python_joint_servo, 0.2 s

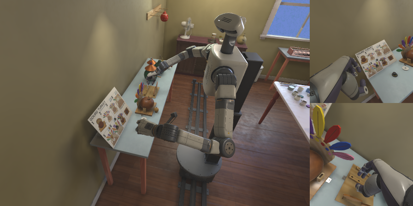R joints 47 60 -70 104 31 -54 65, 562 -301 854, 4 3 -100, 99 -12 3, 22, tips 15 28 124, 23 66 126, 6 66 125, -10 40 66, -22 39 60. L joints -6 46 35 104 89 -74 -20, 470 441 1026, 22 -41 -88, -91 25 -34, 13, tips 17 -27 106, 18 -66 108, 7 -44 74, -10 -41 66, -21 -39 60. Torso joints 743. Base. Camera 349 1047 1708, 9 -77 -63, -99 -15 4
right.servo_j([0.818, 1.048, -1.222, 1.821, 0.539, -0.947, 1.139])
right.gripper.move(0.022)
right.move_thumb(0.015, 0.028, 0.124)
right.move_index(0.023, 0.066, 0.126)
right.move_middle(0.006, 0.066, 0.125)
right.move_ring(-0.010, 0.040, 0.066)
right.move_little(-0.022, 0.039, 0.060)
left.servo_j([-0.105, 0.810, 0.605, 1.817, 1.557, -1.292, -0.349])
left.gripper.move(0.013)
left.move_thumb(0.017, -0.027, 0.106)
left.move_index(0.018, -0.066, 0.108)
left.move_middle(0.007, -0.044, 0.074)
left.move_ring(-0.010, -0.041, 0.066)
left.move_little(-0.021, -0.039, 0.060)
torso.move(0.743)
base.move(0.000, 0.000, 0.000)

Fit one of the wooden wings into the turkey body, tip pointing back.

right.servo_j([0.821, 1.009, -1.268, 1.855, 0.416, -1.128, 1.120])
right.move_thumb(0.015, 0.029, 0.124)
right.move_little(-0.021, 0.039, 0.060)
left.move_little(-0.022, -0.039, 0.059)
